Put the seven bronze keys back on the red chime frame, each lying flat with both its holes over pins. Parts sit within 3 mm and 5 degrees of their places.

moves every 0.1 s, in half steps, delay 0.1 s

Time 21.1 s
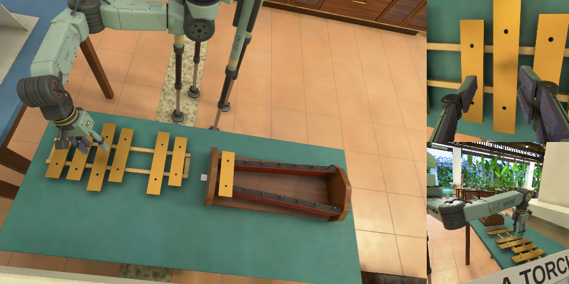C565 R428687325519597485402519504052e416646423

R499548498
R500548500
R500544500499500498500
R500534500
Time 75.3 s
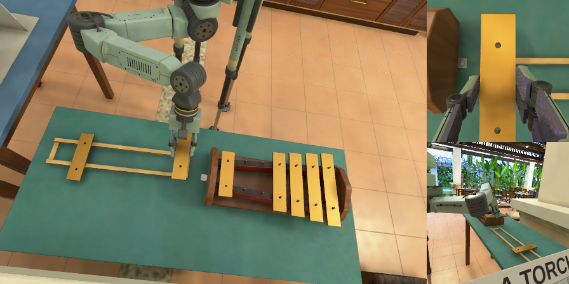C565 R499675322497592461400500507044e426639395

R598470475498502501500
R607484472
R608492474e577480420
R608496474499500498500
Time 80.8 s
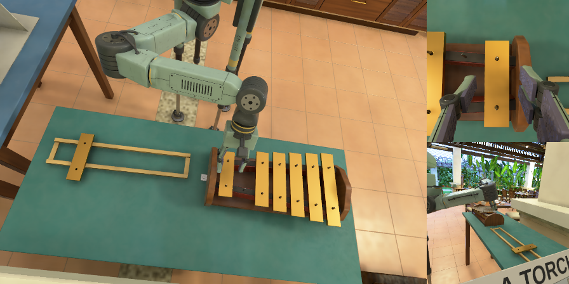C565 R531669309497591460400500510054e451627368

R390502511501498502500e423524570
R385504512e428522577
R390502511e437522576
R391504513500500500500e444528577
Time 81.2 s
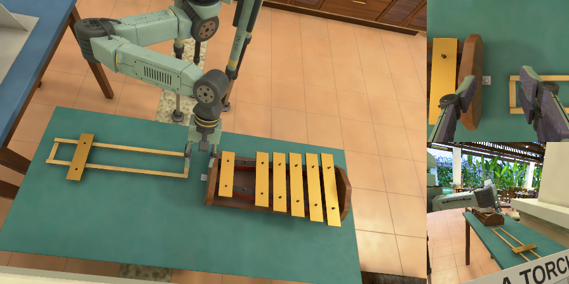C565 R508670312497592460400500508054e434632383

R392506512
R388508512
R389508514
R389510514
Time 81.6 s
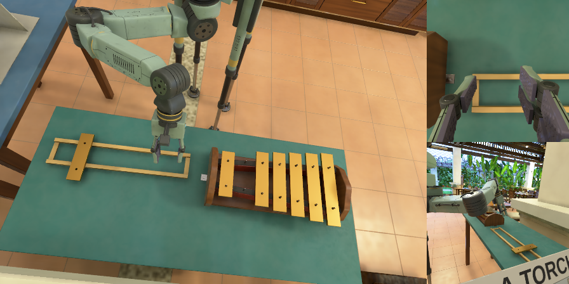C565 R484671315497591460400501508054e423638401

R390510511
R390508511
R388508512500498500500
R389510514e487528559
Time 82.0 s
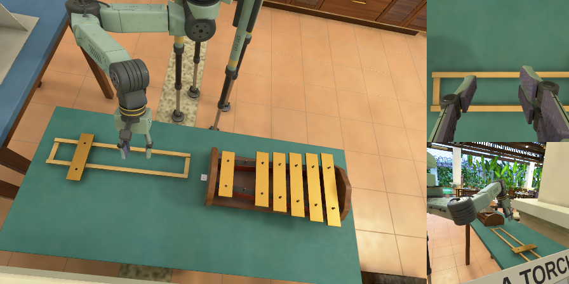C565 R461673318497591460400500508054e417644416

R391510513e491526550
R390508511e492524545
R391508513
R389516514499500503500
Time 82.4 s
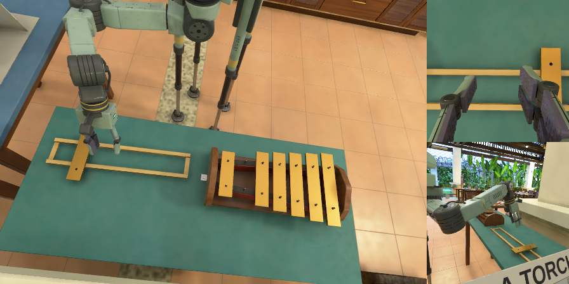C565 R434675321498591460400501507054e415650430

R397528512
R409540509
R434552507
R463556504
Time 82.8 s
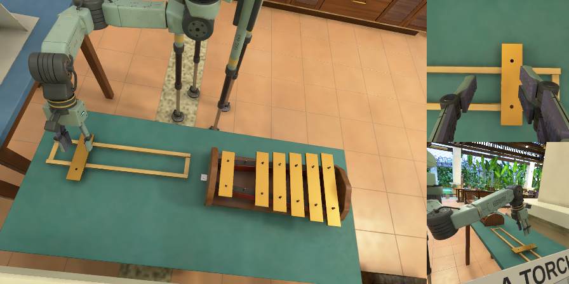C565 R416680324498591459400500507054e415653434

R485548502
R496532500
R500516500
hold
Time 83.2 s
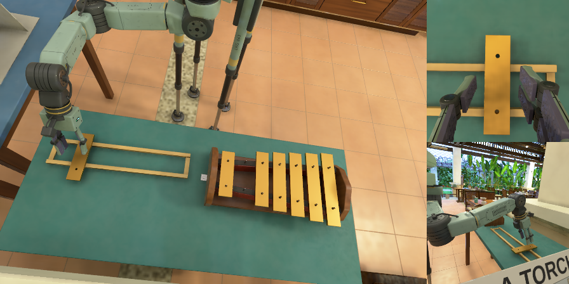C565 R411690324497591459400500507054e415659436

hold
hold
R500512500
R500528500
R503538501
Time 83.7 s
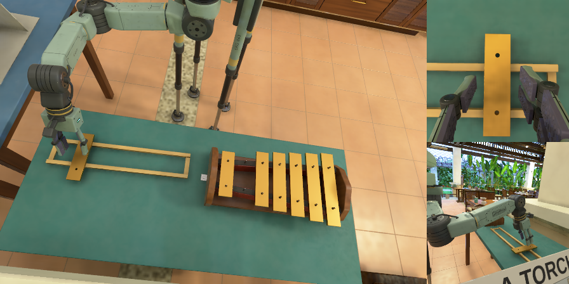C565 R411692324497591459400500507054e416660437

R503540501
R500538500
R498532501
R500522500
